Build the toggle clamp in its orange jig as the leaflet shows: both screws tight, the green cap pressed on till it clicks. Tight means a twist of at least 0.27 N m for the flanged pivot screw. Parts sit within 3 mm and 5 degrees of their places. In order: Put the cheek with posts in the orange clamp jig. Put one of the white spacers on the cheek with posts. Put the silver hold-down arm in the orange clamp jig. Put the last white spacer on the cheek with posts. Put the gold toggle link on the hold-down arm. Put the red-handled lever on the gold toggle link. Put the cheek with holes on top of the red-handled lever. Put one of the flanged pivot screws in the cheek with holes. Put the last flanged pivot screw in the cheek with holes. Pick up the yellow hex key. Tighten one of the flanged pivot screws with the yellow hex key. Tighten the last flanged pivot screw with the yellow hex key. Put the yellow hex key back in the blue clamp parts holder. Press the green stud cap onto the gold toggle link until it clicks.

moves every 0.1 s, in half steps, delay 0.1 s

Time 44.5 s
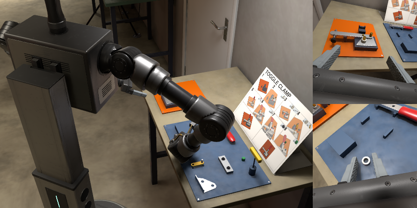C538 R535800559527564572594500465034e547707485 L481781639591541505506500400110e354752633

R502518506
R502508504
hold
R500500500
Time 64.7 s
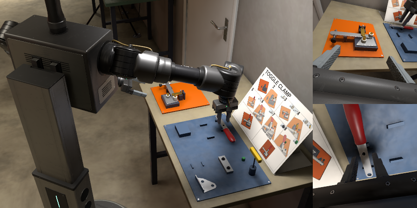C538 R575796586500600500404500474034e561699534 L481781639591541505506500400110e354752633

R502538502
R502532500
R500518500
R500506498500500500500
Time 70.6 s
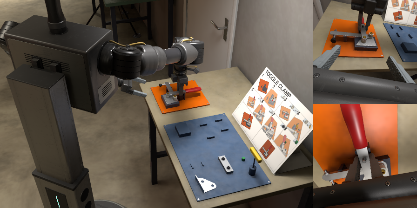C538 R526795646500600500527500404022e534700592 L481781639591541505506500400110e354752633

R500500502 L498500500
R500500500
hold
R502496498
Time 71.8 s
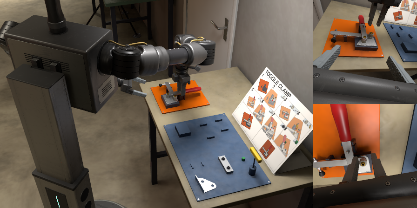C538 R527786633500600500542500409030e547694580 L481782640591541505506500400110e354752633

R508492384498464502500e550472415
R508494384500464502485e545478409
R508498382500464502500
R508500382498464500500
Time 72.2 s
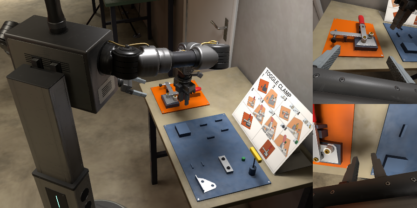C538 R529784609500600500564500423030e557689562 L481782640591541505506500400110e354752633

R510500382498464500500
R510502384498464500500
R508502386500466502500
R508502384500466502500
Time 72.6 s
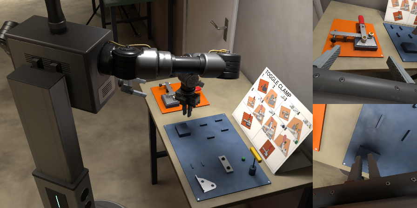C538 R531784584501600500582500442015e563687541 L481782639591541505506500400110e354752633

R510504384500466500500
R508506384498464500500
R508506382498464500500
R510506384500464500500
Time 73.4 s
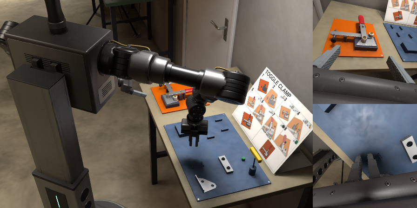C538 R535787536500600500599500489015e559678494 L481781639591541505506500400110e354752633

R510514388500464500500e458458419
R508518390500466500500
R507520398500468500500
R508522410500470500500e487474483
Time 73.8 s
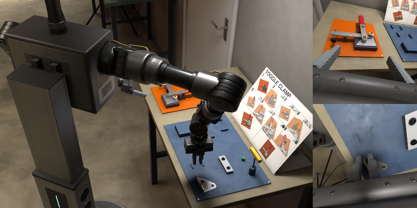C538 R537790512500600499599500515015e550669477 L481781639591541505506500400110e354752633

R506524438502478500500e502490504
R503524462500484500500e513500519
R501514484
hold
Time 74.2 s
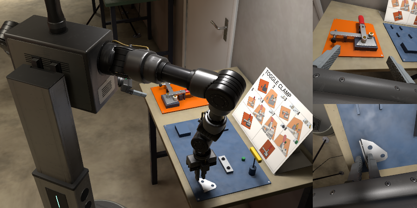C538 R539795498501600500595499532015e550667477 L481781639591541505506500400110e354752633

hold
hold
hold
R500518500500500502500
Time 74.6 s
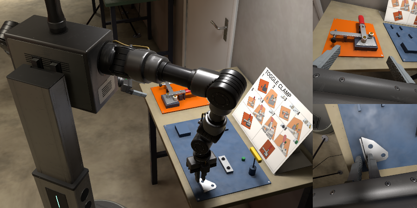C538 R539796497501600500595499533015e550667477 L481781639591541505506500400110e354752633

R498534500e520528533
R498538502e521532538
R498530502e518530529
R500518502e511516517
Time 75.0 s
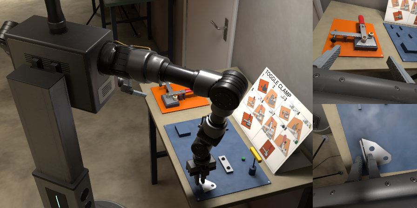C538 R538801497500600500595501533015e553671482 L481782639591541505506500400110e354752633

Re504506506
hold
hold
R500500500500500500485
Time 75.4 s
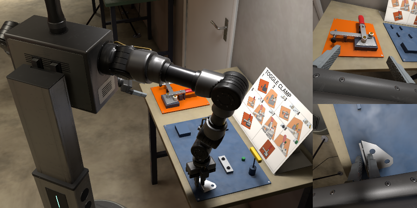C538 R538804497500600500595500533015e555674485 L481781639591541505506500400110e354752633

hold
hold
hold
R500498500
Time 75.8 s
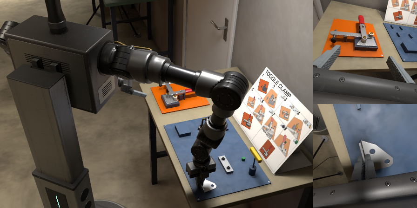C538 R538804497500600500595500532004e555674485 L481782639591541505506500400110e354752633

R498488502
R497478510
R494476530
R488476549
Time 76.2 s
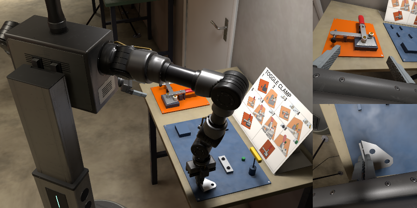C538 R538802498500600500595500533003e554672483 L481782639591541505506500400110e354752633

R481478575
R479480591
R477482601500502500500
R477482605
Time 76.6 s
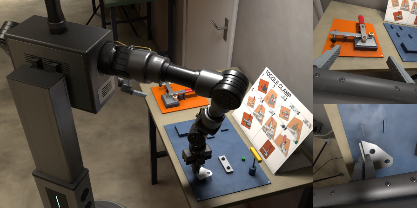C538 R535797512500600500595500533003e555673485 L481781639591541505506500400110e354752633

R474484606 L500500500
R474484606
R476484607500502500500
R476486607
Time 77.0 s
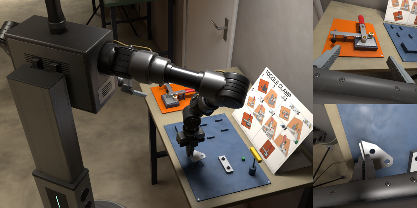C538 R530794534500600500595500532003e559682497 L481782639591541505506500400110e354752633

R475488604
R475488604e512538611
R474488606500502500500e506530617
R476488607e500522616
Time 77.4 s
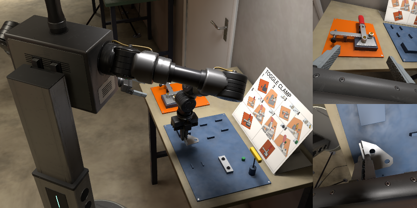C538 R525791556499600500595501531003e563692518 L481782639591541505506500400110e354752633

R475488604e492520612
R475488604e486514611
R474490606e482508607
R475490604502502498500e478496607
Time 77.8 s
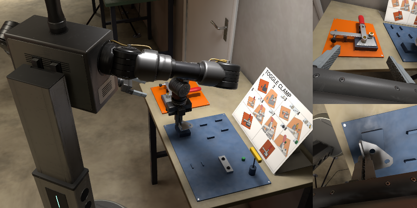C538 R519789579499600500595501530003e561696541 L481782639591541505506500400110e354752633

R475490604e472488606
R476490607e469486600
R476492607500502500500e463484598
R475492604e457480595
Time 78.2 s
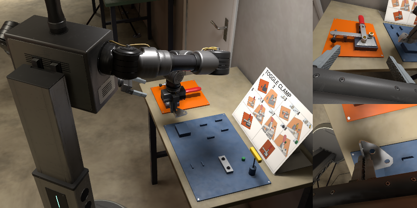C538 R514787601500600500596500529003e556694563 L481782639591541505506500400110e354752633

R477492605e454486587
R477494603e452492577
R477498593e451498569
R480500581
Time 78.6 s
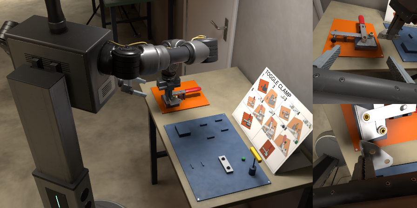C538 R509786623500600500596500528003e546691582 L481782639591541505506500400110e354752633

R486506559
R491508539502502500500
R497504518
hold
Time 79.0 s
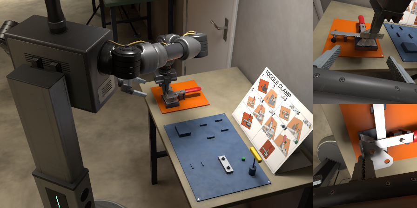C538 R506787637500600500596500528003e538692592 L481782640591541505506500400110e354752633

hold
hold
R498506500498500498500 L516506497500494500500
R498512500 L535514492500488500500
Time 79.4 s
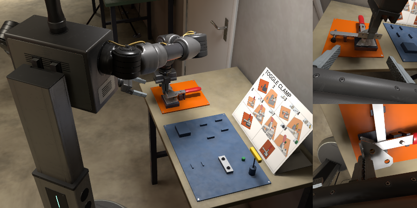C538 R506787637499600501596500527003e537692592 L481782639591541505506500400110e354752633

R498512500 L553522486500482500500
R502510498 L561524486502480500500
R502510498 L565526485502480500500
R500508498 L567524491500480500500
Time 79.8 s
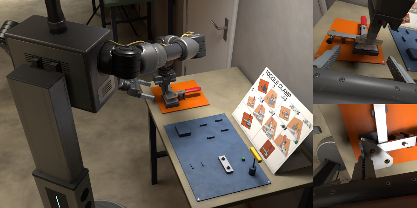C538 R506790637500600500596500527003e536694593 L491786638590541515517500401110e364755625

R498504500 L562522498500486500500
L556520506
R500500500498500500500 L543516509
L531510508500498500500
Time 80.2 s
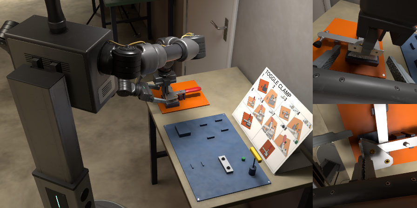C538 R506791637500600500596500527003e536695593 L504791637588541524526500403110e379755618

L516506505
hold
hold
L500498500500500500470
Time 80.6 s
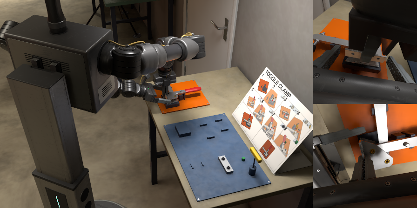C538 R506791637500600499596500527003e536695593 L509792638588541525527500404110e384754617

hold
hold
hold
hold
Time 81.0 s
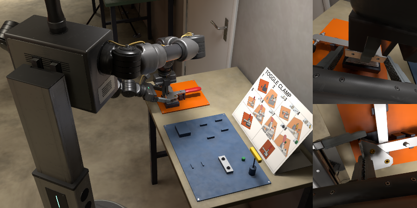C538 R506791637500600499596500527003e536695593 L509792638588541525527500404089e384754617

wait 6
L498500502
hold
hold
R500500500500500500514
R500500500500500500509
hold
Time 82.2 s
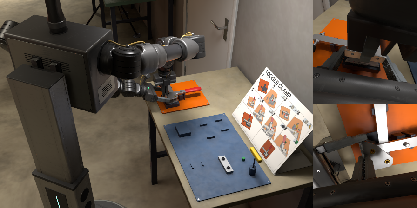C538 R506791637500600499596500527004e536695593 L509792638588541524527500404085e384754618

hold
R498490500
R498474500
R502466494
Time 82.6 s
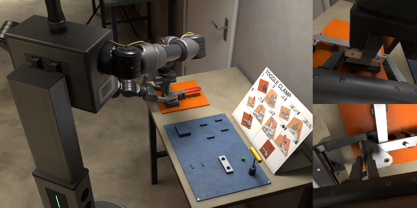C538 R506790637500600499596500527012e536694593 L509792638588541524526500404085e384754618

R509472483
R521480463
R534486440
R546492421
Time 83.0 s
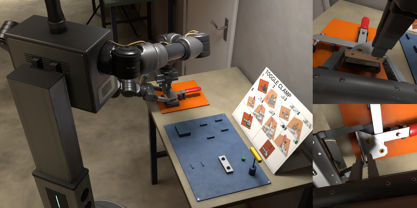C538 R509784632500600499596500527012e540691590 L509792638588540524526500404085e384754618

R553496408
R557500402500500500509
R557502400
R557502400
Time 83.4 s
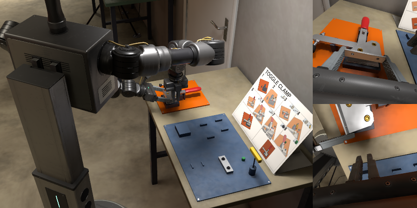C538 R520784612501600500596499527012e552689572 L509792638588540524526500404085e384754618

R557502400e542486395
R557504400e534486394
R557504400e528486388
R557506398e520484387
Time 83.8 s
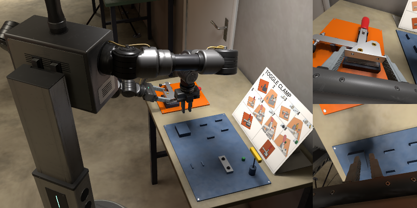C538 R532784591501600500596500527021e561687550 L509792638588540524526500404085e384754618

R555506402e512486389
R557506402
R557508400
R557508400
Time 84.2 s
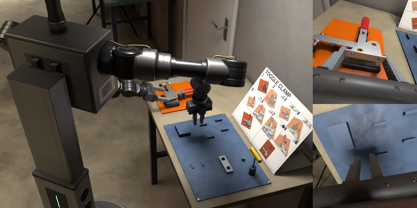C538 R545786570500600500596500527021e564684526 L509792638588540524526500404085e384754618

R555508402
R555510402
R557512400
R555514406
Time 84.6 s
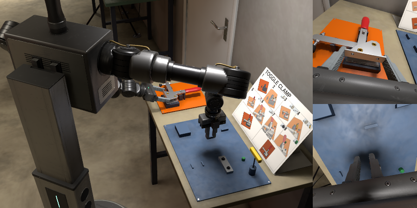C538 R557788549500600500596500527021e562680504 L509792638588541524527500404085e384754618

R550516413
R539516433
R525516452
R514512473
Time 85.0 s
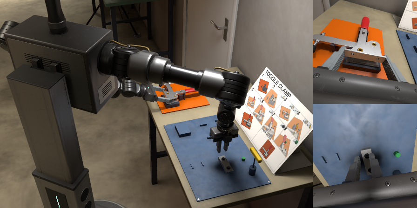C538 R567792533500600500596500527021e558677492 L509792638588541525527500404085e384754618

hold
hold
R500500500
R500500500
R498506500
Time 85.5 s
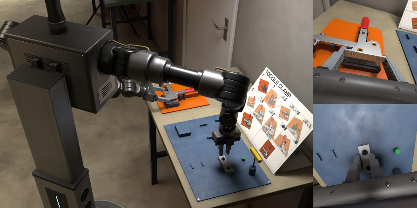C538 R568793531500600500596500527021e558676491 L509792638588540524527500404085e384754618

R498516500
R498524500
R498528502
R500526502
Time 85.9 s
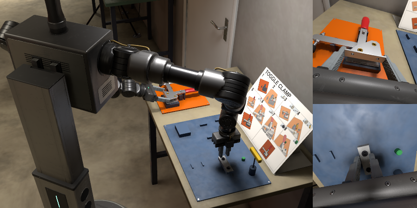C538 R568796530500600500596500527021e558678493 L509792638588541524527500404085e384754618

R500522500
R500514500
hold
R498500500
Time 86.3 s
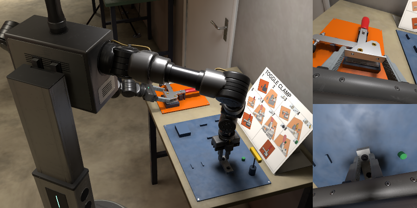C538 R568801530500600500596500527021e559680496 L509792638588541524527500404085e384754618

R498500500500500500479
hold
hold
hold
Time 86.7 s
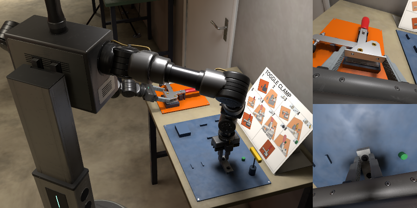C538 R568801530500600500596500527016e559680496 L509792638588541524527500404085e384754618

hold
hold
R500498500
R500486502
R498474506500502500500
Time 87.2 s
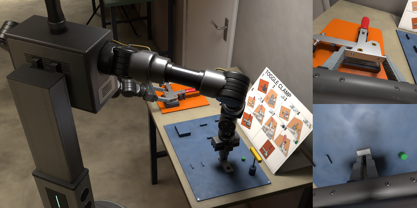C538 R568801530500600500596500527009e559680496 L509792638588540524527500404085e384754618

R488470523500508500500
R479474545500514500500
R469478570500520500500
R460480587500524500500
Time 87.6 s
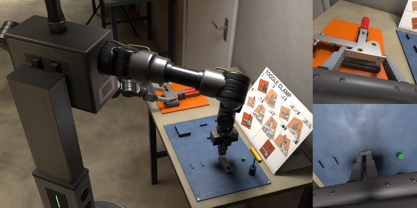C538 R566796535500600500598500522009e559679496 L509792638588541525527500404085e384754618

R455480599500526500500
R453482603500528500500e520512582
R452482605500530500500e518514591
R452482607500530500500e513514599
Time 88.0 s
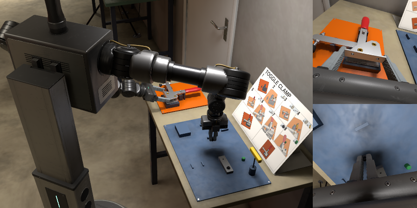C538 R557792554500600500600500503009e563682508 L509792638588541524527500404085e384754618

R448486605500530500500
R450488607500530500500
R450488605500530500500
R450488605500530500500
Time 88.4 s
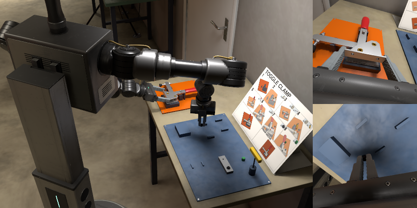C538 R546788577500600500598500482009e564685529 L509792638588541524527500404085e384754618

R453490603500530500500
R452492605500530500500
R450492607500530500500
R450492607500528500500
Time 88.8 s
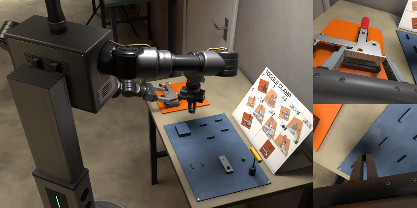C538 R536786598500600500592500461009e561688551 L509792638588541524527500404085e384754618

R450494605500528500500e459502601
R451496603502528500500
R457498595502526498500
R462502584500524498500
